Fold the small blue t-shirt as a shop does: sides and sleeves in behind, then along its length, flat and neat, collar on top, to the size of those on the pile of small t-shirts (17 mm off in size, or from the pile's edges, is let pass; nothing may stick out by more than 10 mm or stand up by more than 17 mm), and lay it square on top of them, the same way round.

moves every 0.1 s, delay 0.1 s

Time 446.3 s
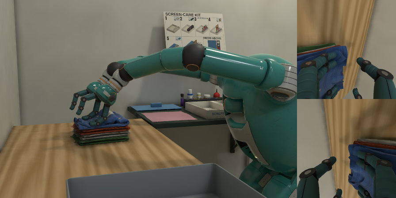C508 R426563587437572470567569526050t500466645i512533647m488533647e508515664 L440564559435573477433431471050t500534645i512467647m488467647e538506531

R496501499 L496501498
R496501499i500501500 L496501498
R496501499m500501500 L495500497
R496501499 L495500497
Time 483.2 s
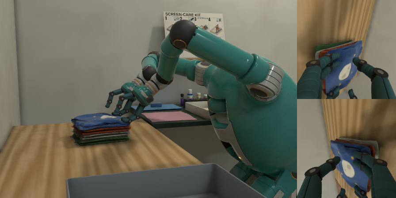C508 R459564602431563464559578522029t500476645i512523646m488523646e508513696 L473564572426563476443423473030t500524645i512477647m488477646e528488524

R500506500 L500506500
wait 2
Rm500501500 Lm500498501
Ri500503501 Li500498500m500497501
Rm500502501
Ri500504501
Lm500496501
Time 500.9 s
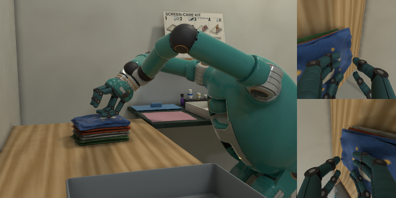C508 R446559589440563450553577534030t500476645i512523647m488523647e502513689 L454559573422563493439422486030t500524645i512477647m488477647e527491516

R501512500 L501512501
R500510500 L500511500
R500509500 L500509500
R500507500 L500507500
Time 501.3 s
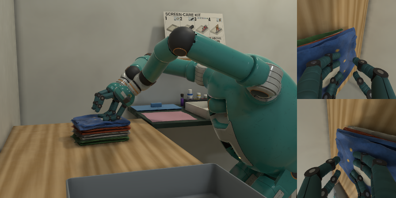C508 R446563589441563450553577534030t500476645i512523647m488523646e502515689 L454564573422563493439422486029t500524645i512478647m488477647e526494517

R500506500 L500506499i500498500
R499504500500500500500i500502500
Rm500501501 Li500496501
Ri500504500 Li500495501m500497501
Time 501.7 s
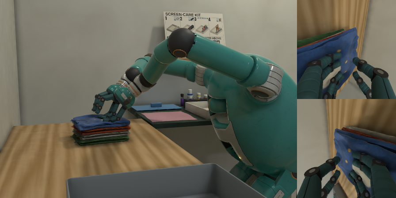C508 R446564589441563450553577534028t500476645i512520646m488522647e502515689 L454564573423563493438422486027t500524645i512480646m488479646e526494517

Rm500502501 Li500494501m500496501
Ri500505501 Li500493501
Lm500495501
R499501499i500506501m500503500 L500502500i500492501
R499497499i500506501 L500498500m500495501
R499492500 L500493499i500492502m500495501
R500487500i500505501 L500488499
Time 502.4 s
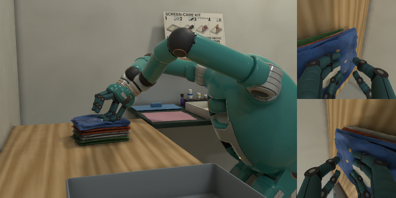C508 R446563589441563450553577534031t500476645i512524646m488524647e502515689 L454563573423563493438423486031t500524645i512476647m488476647e526493516

R500484501500501500500i500504501 L501484500500499499500
R501483502501503498500i500500501m500499500 L502483500501497497500i500499500m500501499e506487501
R502483503502505497500i500497500 L504483498501496496500i500503499m500502499
R503483505503505496500 L506483497501495496500i500505499m500503499
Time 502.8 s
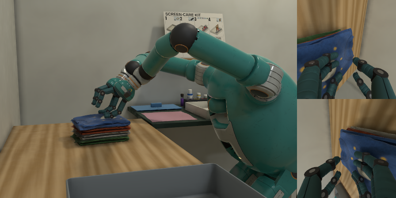C508 R447556590440565454557576533032t500476645i512526647m488524647e502511688 L455556573425566491436425484033t500524645i512473647m488475647e529489516

R504483507503505496500 L508482496501494496500
R504482509503505496500 L510481495501494495500m500501500
R503486508502504497500 L509485495501496496500
R501493504
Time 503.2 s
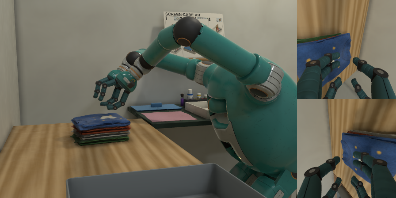C508 R448549593441570460563571532030t500476645i512524647m488523647e504507688 L459549571430570486433429477030t500524645i512477647m488477646e531484515

R500498501
L499500500
hold
R501498502501501499500t500491500i500508500m500508500 L502497499500499499500t500509500i500492500m500492500
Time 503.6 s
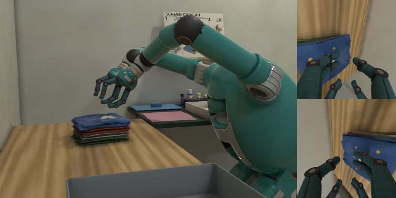C508 R448548593441570460563571532030t500476645i512524647m488523647e504507688 L459549571431571486433429477030t500524645i512477647m488477646e531484515

R503493505502501496500t500483500i500516500m500517500 L506493498501499496500t500517500i500483500m500483500
R504489508503501495500t500477500i500523500m500524500 L509489498502499495500t500524500i500477500m500477500
R505488509503502495500t500474500i500526500m500527500 L509489498502498494500t500526500i500474500m500474500
R505489508503502495500t500473500i500527499m500527500e503490499 L509490498502498494500t500525500i500473500m500473500
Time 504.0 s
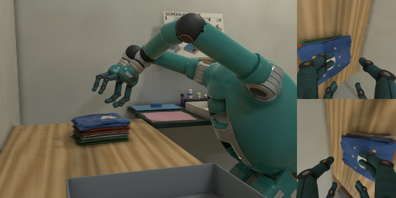C508 R450545596445575464568566532078t500452646i512546648m488547647e505504689 L463545570436575486429435475077t500548646i512454647m488454647e533482514

R504490508503502494500t500472499i500527499m500527499 L509489498502498494500t500527499i500474499m500473499
R504491508503502494500t500483500m500518499 L509489497502498494500t500517500i500484500m500482500
R505491508503502494500i500510499 L509491497502498494500i500490499m500490499
R505492508503501495500t500497500 L509492498502499494500t500504500e505494498
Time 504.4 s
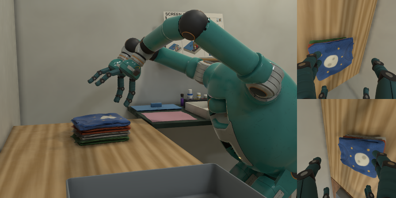C508 R452541600450581469574558533126t500426646i512573647m488573646e506501688 L467541569443581487424442470126t500573646i512428647m488427647e535480512

R505492508503501495500t500499500 L509493498502499494500t500502500
R505494508503501495500 L509494498501498495500
R505494508503501496500 L510494498501499496500
R505495509503501497500 L510495498501499496500
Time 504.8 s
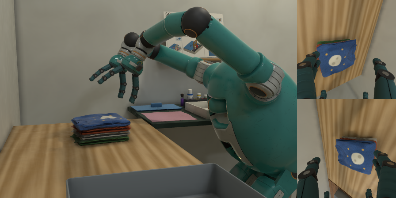C508 R455538603456585473579552534126t500425646i512574646m488574646e506499688 L471538568449585488421448468126t500575646i512426647m488426646e537478511

R506495509502501497500 L511495498500499496500
R506496510502501497500 L511495498500499496500
R506495510503501497500 L511495498500500496500
R507495510503501497500 L511496497500500496500
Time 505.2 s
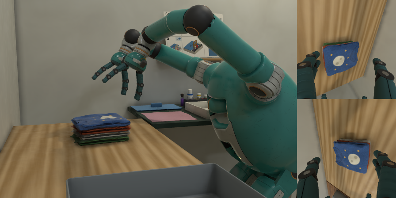C508 R457536608459588477581547535126t500425646i512574646m488574646e508498690 L476536567454588488418453467126t500575646i512426647m488426646e538477509

R507496509502501497500 L512496497500499496500
R506496510502500497500 L512496498501499496500e500503494
R506496510503500497500 L511496498501499496500e498506493
R505496509503501497500 L510497497500499496500e499504495
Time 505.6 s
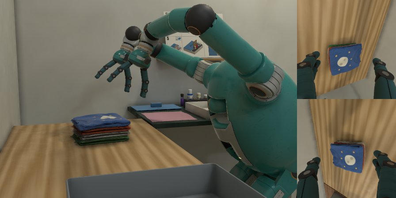C508 R460534612463591480583542536126t500425646i512574646m488574646e509497691 L481534566460591488416458466126t500575646i512426647m488426646e539478507

R505497508503501497500 L510497498500499496500
R505497508502501497500 L509497499500499496500
R505497507502501497500 L508497499501500496500
R504498506503501497500 L507498498501500496500
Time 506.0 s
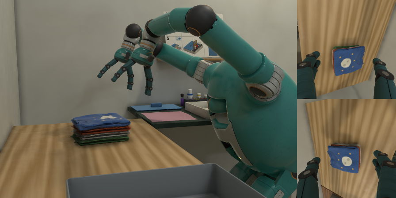C508 R463533616467593483586537536126t500425646i512574646m488574646e510497692 L485533565465593488414463465126t500575646i512426647m488426646e539478506

R503498505503501497500 L506499498500499496500
R502499504503500497500 L504499499500499496500
R501500502502500497500 L503499500500499496500
R501500501502501498500 L501499500
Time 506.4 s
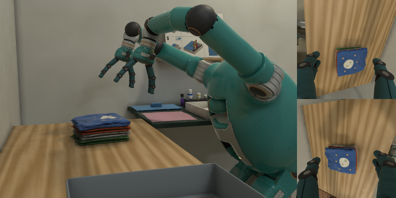C508 R464532617471595487587532537126t500425646i512574646m488574646e510496691 L487532565471595488412468464126t500575646i512426647m488426646e539478506

L500500500500500499500
L500500500
hold
hold
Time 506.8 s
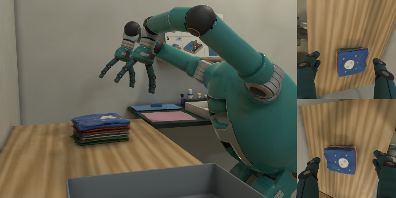C508 R464532617471595488588531536126t500425646i512574646m488574646e509496690 L487532565471595488412469464126t500575646i512426647m488426646e539478506

hold
hold
hold
hold
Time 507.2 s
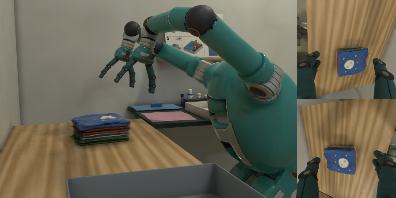C508 R464532617471595488588531536126t500425646i512574646m488574646e509496690 L487532565471595488412469464126t500575646i512426647m488426646e539478506

hold
hold
hold
hold
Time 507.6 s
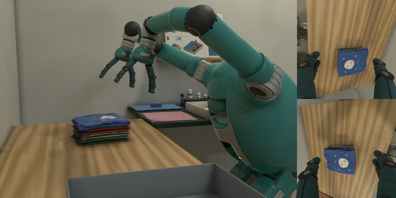C508 R464532617471595488588531536126t500425646i512574646m488574646e509496690 L487532565471595488412469464126t500575646i512426647m488426646e539478506

done
